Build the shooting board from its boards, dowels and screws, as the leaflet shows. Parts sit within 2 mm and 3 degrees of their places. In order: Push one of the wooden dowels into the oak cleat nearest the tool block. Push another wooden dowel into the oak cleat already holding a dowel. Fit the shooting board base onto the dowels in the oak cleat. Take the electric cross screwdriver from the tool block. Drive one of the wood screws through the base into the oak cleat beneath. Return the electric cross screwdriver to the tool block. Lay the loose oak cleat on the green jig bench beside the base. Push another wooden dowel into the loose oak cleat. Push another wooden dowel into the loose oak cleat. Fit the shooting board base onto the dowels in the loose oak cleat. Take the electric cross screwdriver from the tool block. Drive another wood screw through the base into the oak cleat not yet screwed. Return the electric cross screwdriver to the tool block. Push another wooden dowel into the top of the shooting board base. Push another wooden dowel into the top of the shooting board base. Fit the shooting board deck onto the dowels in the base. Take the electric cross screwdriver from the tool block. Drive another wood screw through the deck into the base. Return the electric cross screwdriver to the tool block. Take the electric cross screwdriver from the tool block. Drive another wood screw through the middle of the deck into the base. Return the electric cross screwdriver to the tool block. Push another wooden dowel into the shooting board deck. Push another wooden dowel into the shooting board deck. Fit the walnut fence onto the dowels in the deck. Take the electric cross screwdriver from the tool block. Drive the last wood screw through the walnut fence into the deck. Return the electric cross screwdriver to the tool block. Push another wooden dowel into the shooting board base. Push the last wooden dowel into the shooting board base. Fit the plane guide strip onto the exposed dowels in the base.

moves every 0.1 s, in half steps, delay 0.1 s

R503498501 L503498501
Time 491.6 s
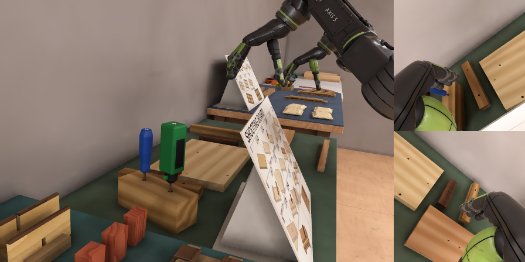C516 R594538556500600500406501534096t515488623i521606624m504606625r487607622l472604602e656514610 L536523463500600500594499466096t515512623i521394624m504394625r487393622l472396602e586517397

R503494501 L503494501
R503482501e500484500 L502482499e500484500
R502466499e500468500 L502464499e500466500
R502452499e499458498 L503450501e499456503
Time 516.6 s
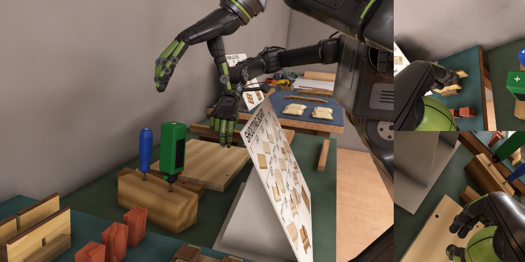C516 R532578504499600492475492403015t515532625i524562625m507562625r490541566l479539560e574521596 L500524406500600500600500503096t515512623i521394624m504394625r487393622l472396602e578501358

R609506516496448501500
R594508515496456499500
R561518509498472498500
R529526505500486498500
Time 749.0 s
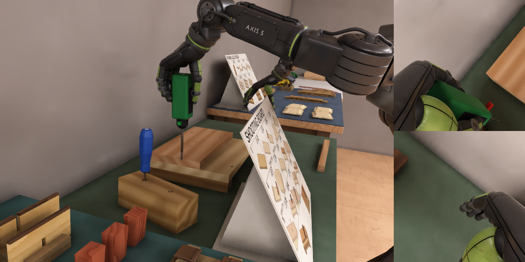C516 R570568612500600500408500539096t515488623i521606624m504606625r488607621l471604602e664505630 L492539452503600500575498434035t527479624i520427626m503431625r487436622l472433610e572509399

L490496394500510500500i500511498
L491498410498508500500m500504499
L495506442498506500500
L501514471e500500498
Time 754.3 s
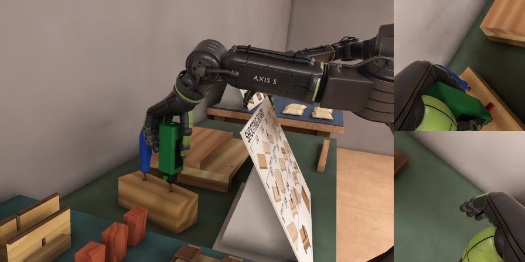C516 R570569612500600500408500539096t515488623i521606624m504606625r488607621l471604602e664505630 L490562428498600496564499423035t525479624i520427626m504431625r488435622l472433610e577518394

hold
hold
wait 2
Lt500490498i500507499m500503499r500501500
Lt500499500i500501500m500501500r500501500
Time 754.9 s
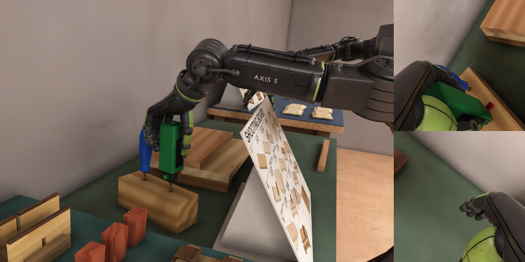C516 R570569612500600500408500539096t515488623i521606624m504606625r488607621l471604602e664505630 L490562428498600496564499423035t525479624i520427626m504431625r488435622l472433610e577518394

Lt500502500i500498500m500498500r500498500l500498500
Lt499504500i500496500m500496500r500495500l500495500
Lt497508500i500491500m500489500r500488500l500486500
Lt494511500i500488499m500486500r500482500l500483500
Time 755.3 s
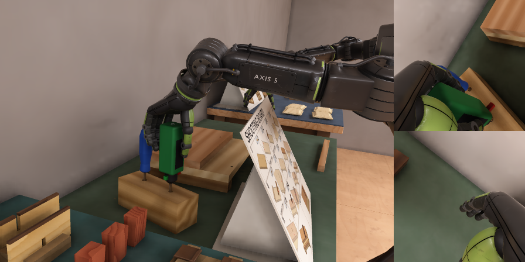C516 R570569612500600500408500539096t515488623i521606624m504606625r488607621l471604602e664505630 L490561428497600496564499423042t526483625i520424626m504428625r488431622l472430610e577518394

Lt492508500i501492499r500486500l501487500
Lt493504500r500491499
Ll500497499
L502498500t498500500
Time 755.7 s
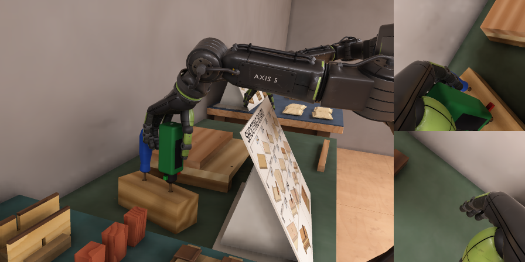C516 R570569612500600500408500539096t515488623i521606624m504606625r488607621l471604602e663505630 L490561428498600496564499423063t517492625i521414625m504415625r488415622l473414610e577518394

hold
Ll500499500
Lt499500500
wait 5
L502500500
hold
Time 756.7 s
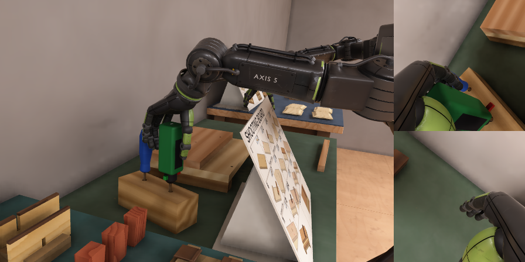C516 R570569612500600500408500539096t515488623i521606624m504606625r488607621l471604602e663505630 L490562428498600496564499423063t515492625i521414625m504415625r487414621l473412609e577518394

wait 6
L502498498
L502498500502492500500t500496500i500505500m500505500r500505500l500505500
L506500501506466497500
L508500500507450495500i500505500m500505500r500505500l500504500
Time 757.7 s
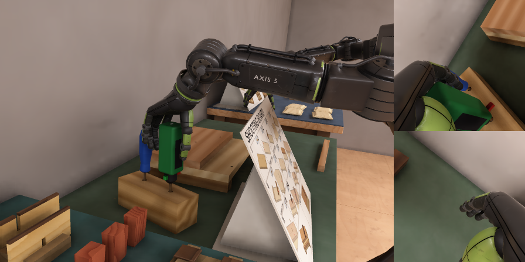C516 R570569612500600500408500539096t515488623i521606624m504606625r488607621l471604602e663505630 L490562428498600497566499425061t515492625i521415625m504416625r488415621l473413609e578518394

L506498501506466497500t500496500i500505500m500505500r500505500l500504500
Li500505500m500505500r500505500l500505500e501492496
Lt500496500i500505500m500505500r500505500
Lt500496500i500505500m500505500r500505500l500504500
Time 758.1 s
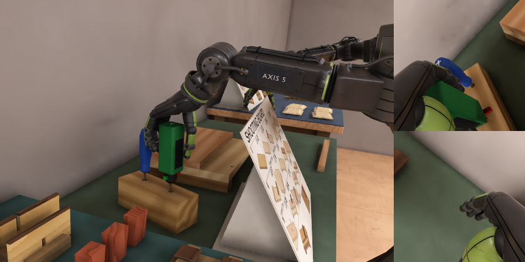C516 R570569612500600500408500539096t515488623i521606624m504606625r488607621l471604602e663505630 L491562429501600500582500443048t515486625i521423625m504424625r488423621l473421609e580517390

Lt500495500i500505500m500505500r500505500l500505500
Lt500495500i500505500m500505500r500505500l500505500
Lt500499500i500505500m501500500r500505500l500505500
Lt500495499i500501500m500501500r500505500l500505500
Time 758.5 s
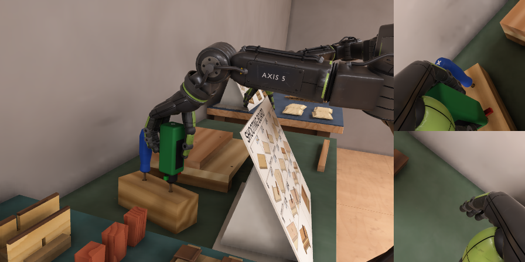C516 R570569612500600500408500539096t515488623i521606624m504606625r488607621l471604602e663505630 L490562429500600500582500442040t515483625i521428625m504428625r488428621l473426609e580517390

Lt502475494i500511497m500506498r500502500
Lt504457484i499520493m500511496r500505499
Lt505450478i499526491m501514495r501507498
hold
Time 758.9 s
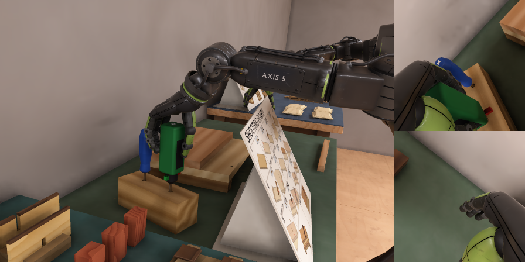C516 R570569612500600500408500539096t515488623i521606624m504606625r488607621l471604602e663505630 L490562429500600500582500442036t516480624i521429625m504429625r487430622l473431609e580517390

Lt504452478i500529490m501516495l500502500
hold
Ll500502500
hold
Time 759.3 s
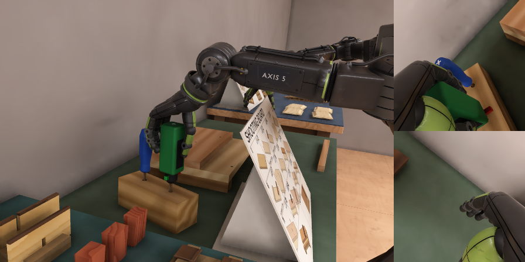C516 R570569612500600500408500539096t515488623i521606624m504606625r488607621l471604602e663505630 L491562429500600500582500442035t517479624i523429625m505429625r488430622l472432609e580517390

hold
L502494500
L502476500
L502448500
L502408500
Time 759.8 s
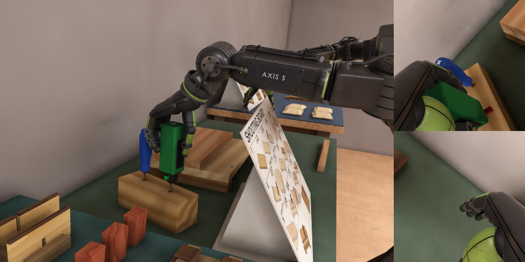C516 R570569612500600500408500539096t515488623i521606624m504606625r488607621l471604602e663505630 L491561429501600500582499442035t517479624i523429625m505429625r488430622l472433609e580517390

L507384507
L533410545
L560454586
L573482604e503496495
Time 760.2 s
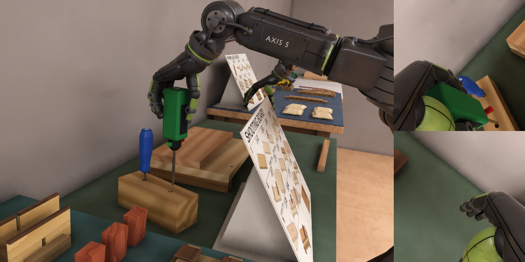C516 R570568612500600500408500539096t515488623i521606624m504606625r488607621l471604602e664505630 L495541435500600500582500442035t517479624i523429625m505429625r488430622l472433609e580511389

L574484606e496494503
L574484606e490494510
L574484606e481496520
L573484604e475498529
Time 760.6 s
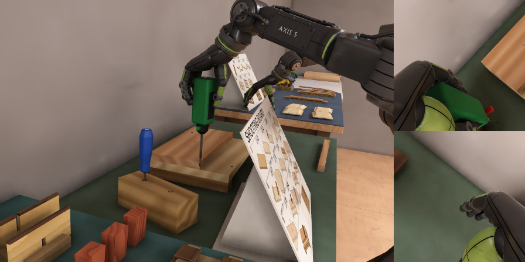C516 R570569612500600500408500539096t515488623i521606624m504606625r488607621l471604602e663505630 L510538458500600500582500443035t517479624i523429625m505429625r488430622l472433609e579510391

L574482606e467496541
L574482606e462492548
L576484606e460492555
L577488603500502500500t502451477m500516494e459494563
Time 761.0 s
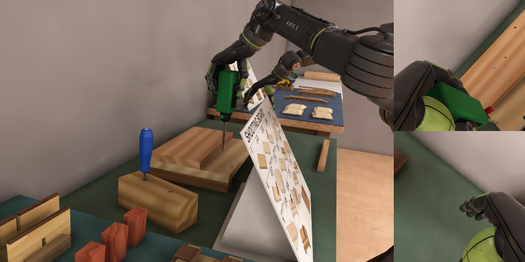C516 R570569612500600500408500539096t515488623i521606624m504606625r488607621l471604602e663505630 L523536478500600500582500443035t517479624i523429625m505429625r488430622l472433609e574509397

L578490597e461494571
L587506589e466496566
L595522577e471508569
L600526572e473512572
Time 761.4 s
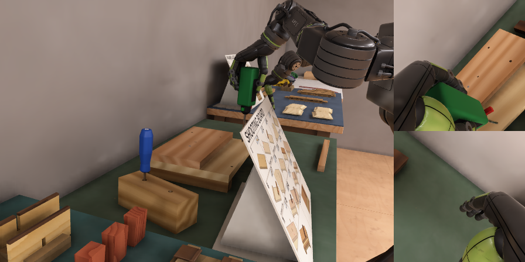C516 R570569612500600500408500539096t515488623i521606624m504606625r488607621l471604602e663505630 L540536500500600500581500442035t516480624i523429625m505429625r488430622l472433609e565508411

L600526572e475512582
L590524566e480512587
Re500510500 L580524558e485512582
L554524538e490512555
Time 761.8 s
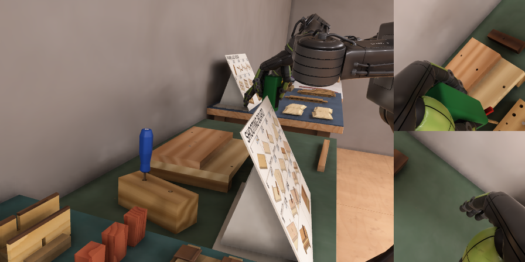C516 R570569612500600500408500539096t515488623i521606624m504606625r488607621l471604602e663504630 L560542516499600500581500442035t516480624i523430625m505429625r488430622l472433609e560510429

L530522519
L513510504
hold
hold
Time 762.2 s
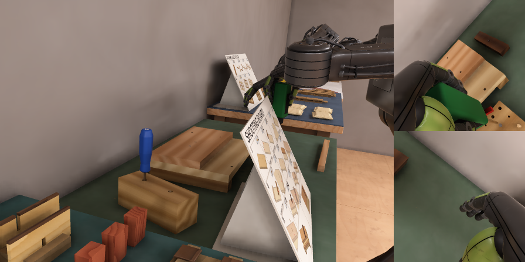C516 R570569612500600500408500539096t515488623i521606624m504606625r488607621l471604602e663506630 L568547522499600500581500442035t516480624i523430625m505429625r488430622l472433609e559513437

hold
hold
Lt505451477r501508498
hold
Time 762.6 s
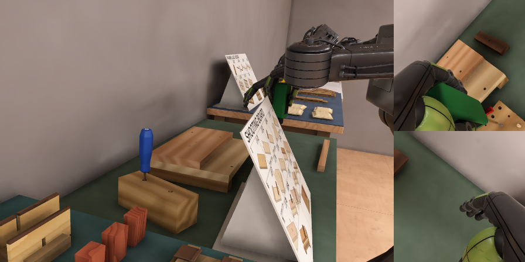C516 R570569612500600500408500539096t515488623i521606624m504606625r488607621l471604602e663506630 L568547522500600500581500442035t516480624i523430625m505429625r488430622l472433609e559513437

L502500498
L502508500
L502512500
L502514500498502498500
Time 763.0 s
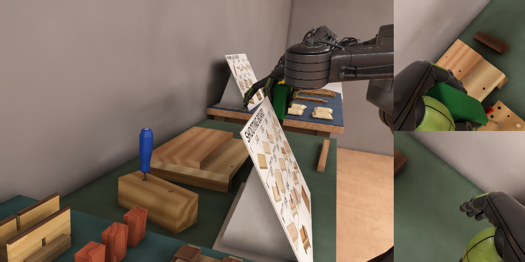C516 R570569612500600500408500539096t515488623i521606624m504606625r488607621l471604602e663506630 L568549522500600500581500442035t516480624i523429625m505429625r488430622l472433609e559514437

L502514498
L504510497500500500500
L502506498
L502504498
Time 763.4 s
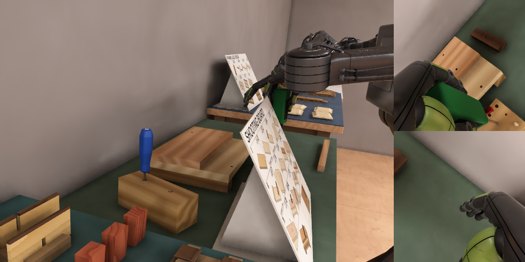C516 R570569612500600500408500539096t515488623i521606624m504606625r488607621l471604602e663506630 L568552522500600499581499441035t516480624i523429625m505429625r488430622l472433609e560515437

L502502498
L499504496
L497504496
L497506494
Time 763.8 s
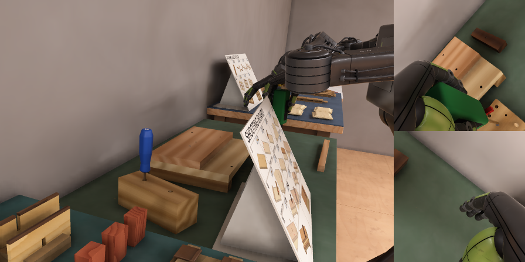C516 R570569612500600500408500539096t515488623i521606624m504606625r488607621l471604602e663506630 L568552522500600499581500442035t517480624i523429625m505429625r488430622l472433609e560516437

hold
L504508497
L504510497
L504510497
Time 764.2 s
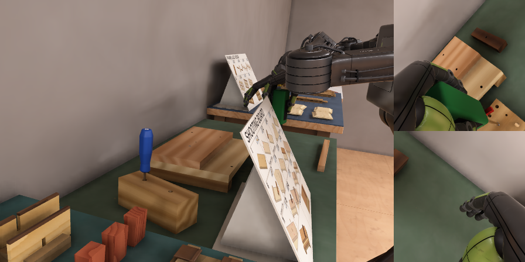C516 R570569612500600500408500539096t515488623i521606624m504606625r488607621l471604602e663506630 L568552522500600499581499442035t517479624i523429625m505429625r488430622l472433609e560516437

L501506496
L501496496
L501482496
L502468498i497529489
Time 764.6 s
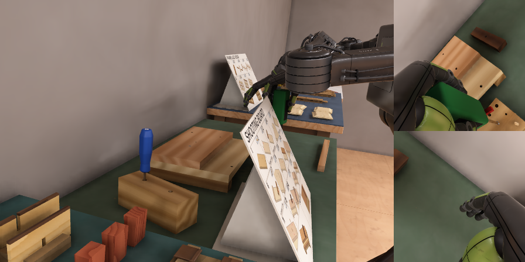C516 R570569612500600500408500539096t515488623i521606624m504606625r488607621l471604602e663506630 L568551522501600499581499442035t517480624i523429625m505429625r488430622l472433609e560515437

L502454498
L504450497
L504452497
L502460498
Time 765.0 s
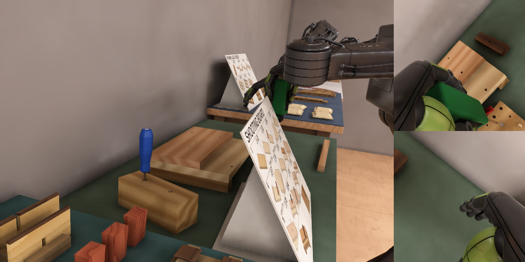C516 R570569612500600500408500539096t515488623i521606624m504606625r488607621l471604602e663506630 L568543522500600499581499442035t517480624i523429625m505429625r488430622l472433609e559512438

L500472498e499478506
Le498488500
Re498498502
L503496495
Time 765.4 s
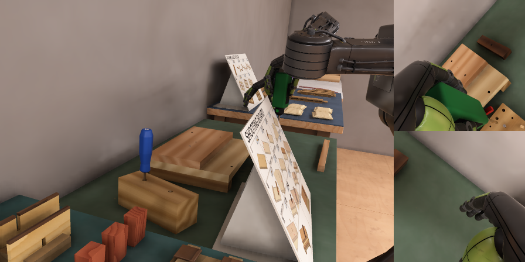C516 R570569612500600500408500539096t515488623i521606624m504606625r488607621l471604602e663506630 L568539522501600499581499442035t517480624i523429625m505429625r488430622l472433609e559508438

hold
hold
hold
hold
L502496498
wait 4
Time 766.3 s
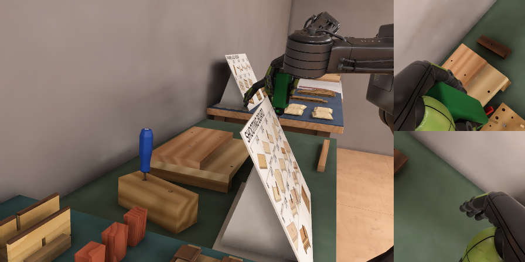C516 R570569612500600500408500539096t515488623i521606624m504606625r488607621l471604602e663505630 L568539522500600499581499442035t517480624i523429625m505429625r488430622l472433609e559507438

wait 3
L501500496
L502506498t503452478r501509497
L502516498
L504522497
L504524497
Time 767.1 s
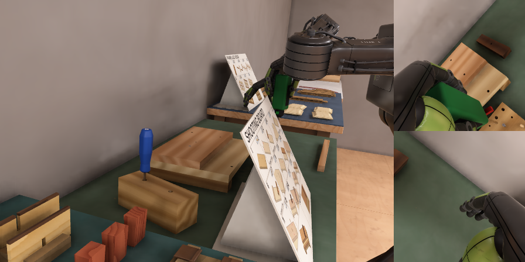C516 R570569612500600500408500539096t515488623i521606624m504606625r488607621l471604602e663505630 L568541522500600499581499442035t517480624i523429625m505429625r488430621l472433609e559509438

L504524497
L504524497498500502500
L504524497
L502518498500500500500
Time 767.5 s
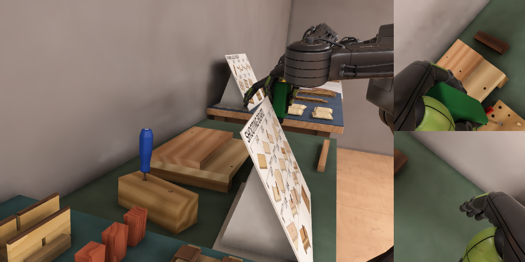C516 R570569612500600500408500539096t515488623i521606624m504606625r488607621l471604602e663505630 L568548522499600498581499442035t517480624i523429625m505429625r488430621l472433609e559513438

L502512498
L502508498
L502506498
L502504498
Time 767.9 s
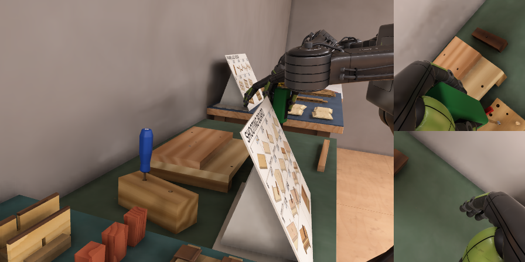C516 R570569612500600500408500539096t515488623i521606624m504606625r488607621l471604602e663505630 L568551522500600498581499442035t517480624i523429625m505429625r488430621l472433609e560515437

L502502498
L499502496
L499502496
L497504496
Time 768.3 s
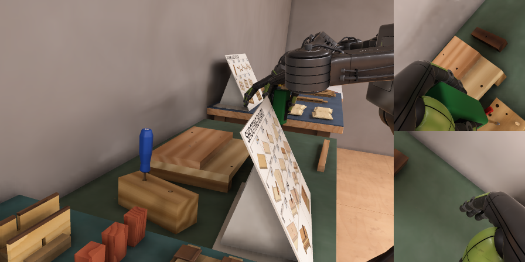C516 R570569612500600500408500539096t515488623i521606624m504606625r488607621l471604602e663505630 L568552522500600499581499442035t517480624i523430625m505429625r488430621l472433609e560516437

L497504496
L501506496
L504508497
hold
